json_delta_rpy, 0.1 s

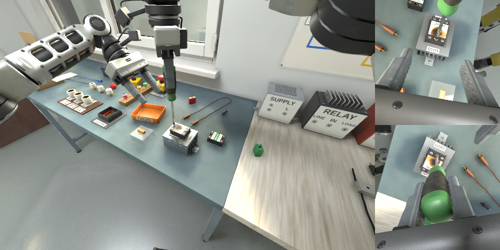R 463 93 244, 0 0 -100, 96 28 0, 29. L 488 167 184, -23 -63 -74, -94 34 0, 64. Base. Head 6 42. Camera 123 9 397, 74 8 -67, 11 -99 0

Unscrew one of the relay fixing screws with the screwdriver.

{"right": {"position": {"x": -0.3, "y": 0.9, "z": 0.0}, "rotation": {"roll": 0.0, "pitch": 0.0, "yaw": 12.0}, "grip": 0.17}}
